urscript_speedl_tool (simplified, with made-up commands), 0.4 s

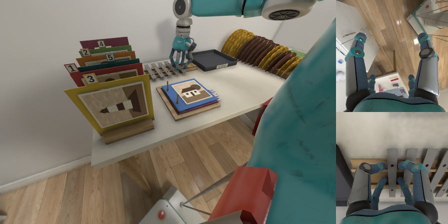R 60 242 554, 0 100 0, -92 0 38, 40, tips 0 -26 123, 27 0 123, 0 27 123, -27 0 123. L -519 -100 -222, 0 100 -1, 71 1 71, 126, tips 0 73 123, 73 0 123, 0 -73 123, -73 0 123. Base. Head -45 46. Camera 247, 0 72 70, 100 0 0

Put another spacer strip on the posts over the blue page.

right: speedl(in_tool([0.000, 0.002, 0.010, 0.00, 0.00, 0.00]), a=5)
right: rq_move(175)
right: set_thumb([0.000, 0.000, 0.000])
right: set_index([0.000, 0.000, 0.000])
right: set_middle([0.000, 0.000, 0.000])
right: set_ring([0.000, 0.000, 0.000])
left: speedl(in_tool([0.000, 0.000, 0.000, 0.00, 0.00, 0.00]), a=5)
left: rq_move(0)
left: set_thumb([0.000, 0.000, 0.000])
left: set_index([0.000, 0.000, 0.000])
left: set_middle([0.000, 0.000, 0.000])
left: set_ring([0.000, 0.000, 0.000])
set_base([0.000, 0.000, 0.000])
set_head([0.00, 0.00])
